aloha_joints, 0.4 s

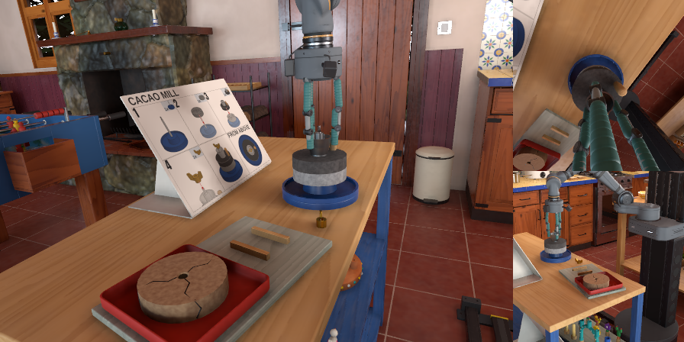R joints 58 -41 38 82 -20 70 -20, 546 -261 137, 0 0 -100, -28 -96 0, 54. Torso joints 717. Camera 320 511 334, 43 -85 -32, -90 -43 -7
[1.015, -0.710, 0.663, 1.437, -0.341, 1.223, -0.357, 0.42, 0.717]

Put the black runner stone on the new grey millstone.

[1.012, -0.709, 0.657, 1.438, -0.342, 1.229, -0.358, 0.53, 0.717]
